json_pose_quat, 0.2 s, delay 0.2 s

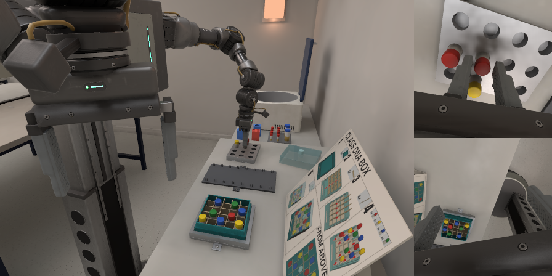R 380 -399 1241, 0 0 -100, -84 -55 0, 110. L 352 452 915, 0 0 -100, 8 -100 0, 28. Base. Camera 567 -594 1391, -33 86 -39, 94 35 -3
{"right": {"position": [0.380, -0.399, 1.241], "rotation": [0.002, -0.880, 0.475, -0.001], "gripper": 0.110}, "left": {"position": [0.352, 0.452, 0.915], "rotation": [0.000, -0.999, -0.041, -0.002], "gripper": 0.028}, "base": [0.000, 0.000, 0.000]}

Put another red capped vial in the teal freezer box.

{"right": {"position": [0.380, -0.400, 1.240]}, "left": {"position": [0.351, 0.452, 0.915], "gripper": 0.013}}
